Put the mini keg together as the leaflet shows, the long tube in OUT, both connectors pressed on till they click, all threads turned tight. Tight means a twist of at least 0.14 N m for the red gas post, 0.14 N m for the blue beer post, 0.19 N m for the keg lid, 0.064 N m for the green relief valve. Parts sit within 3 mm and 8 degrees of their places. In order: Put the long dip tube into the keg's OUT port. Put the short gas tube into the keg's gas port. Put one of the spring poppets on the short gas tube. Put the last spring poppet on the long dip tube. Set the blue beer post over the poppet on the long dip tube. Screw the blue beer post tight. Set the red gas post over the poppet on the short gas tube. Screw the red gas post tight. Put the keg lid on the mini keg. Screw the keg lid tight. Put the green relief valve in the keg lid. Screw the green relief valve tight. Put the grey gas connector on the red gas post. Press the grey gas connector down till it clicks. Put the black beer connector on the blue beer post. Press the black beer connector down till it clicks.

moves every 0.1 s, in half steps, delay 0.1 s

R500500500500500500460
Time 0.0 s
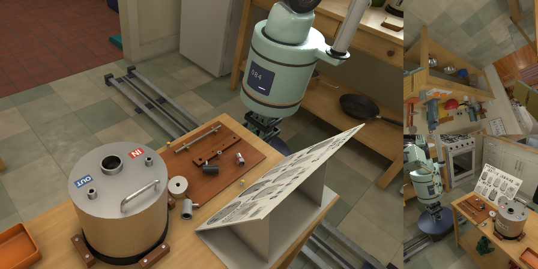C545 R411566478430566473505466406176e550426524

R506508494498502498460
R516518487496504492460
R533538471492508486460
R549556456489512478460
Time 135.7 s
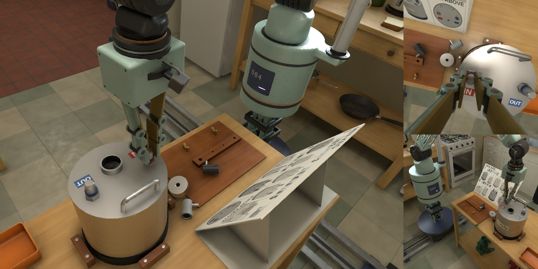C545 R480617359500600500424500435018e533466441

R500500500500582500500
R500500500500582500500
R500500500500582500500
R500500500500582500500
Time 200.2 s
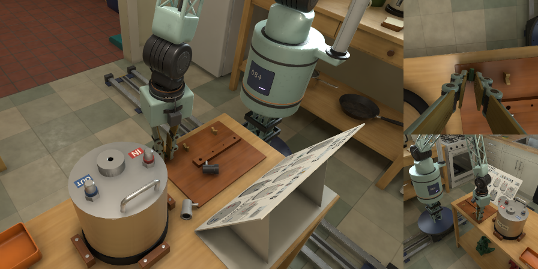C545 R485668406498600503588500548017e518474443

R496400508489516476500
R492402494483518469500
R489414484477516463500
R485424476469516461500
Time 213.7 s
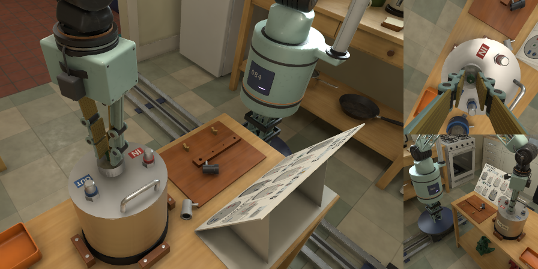C545 R461616355500600500590500457026e522475439

R500500500500458500500
R500500500500430500500
R500500500500418500500
R500500500500418500500
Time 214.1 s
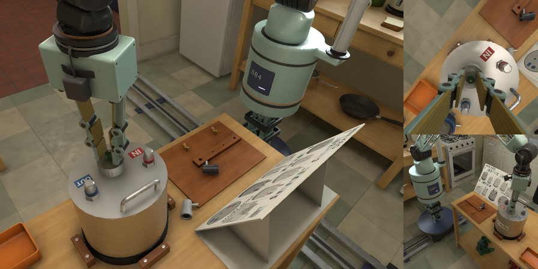C545 R461616355500600500600500491026e522475439

R500500500500418500500
R500500500500418500500
R500500500500418500500
R500500500500418500500
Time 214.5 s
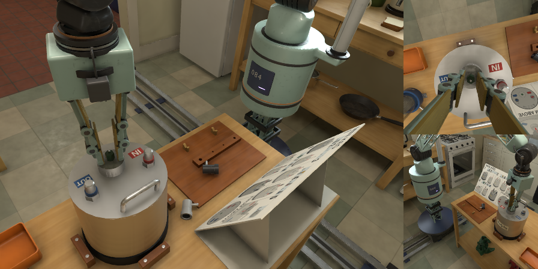C545 R461616355500600500586500551026e522475439

R500500500500418500500
R500500500500418500500
R500500500500418500500
R500500500500418500500
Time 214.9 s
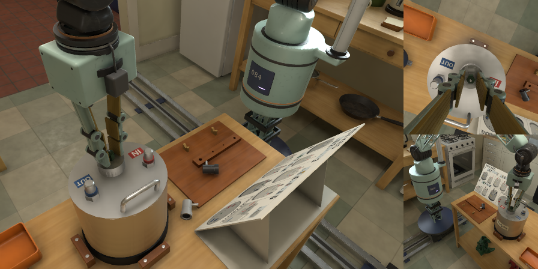C545 R461616355500600500541500591026e522475439

R500500500500418500500
R500500500500418500500
R500500500500418500500
R500500500500418500500
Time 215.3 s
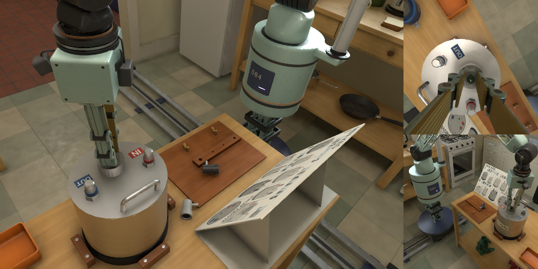C545 R461616355500600500480500598026e522475439

R500500500500416500500
R500500500500416500500
R500500500500418500500
R500500500500418500500
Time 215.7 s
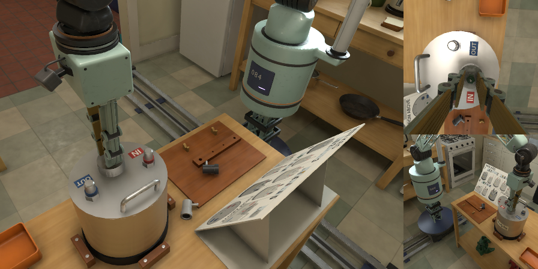C545 R461616355500600500432500573026e522475439

R500500500500418500500
R500500500500418500500
R500500500500418500500
R500500500500418500500
